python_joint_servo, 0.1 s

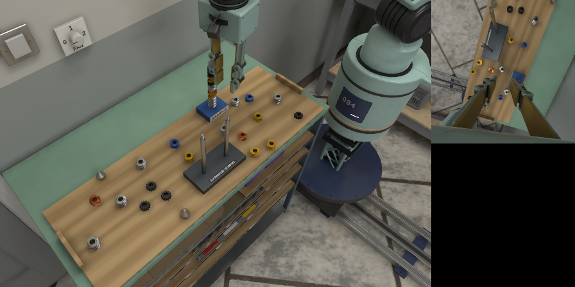R joints 19 21 113 0 47 -29, 634 -212 225, -2 0 -100, 17 -98 -1, 43. Torso joints 86. Camera 1145 269 858, -42 -43 -80, -72 69 0
arm.servo_j([0.335, 0.365, 1.967, -0.004, 0.826, -0.508])
arm.gripper.move(0.043)
torso.move(0.086)

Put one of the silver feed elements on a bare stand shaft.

arm.servo_j([0.320, 0.422, 2.005, 0.001, 0.718, -0.618])
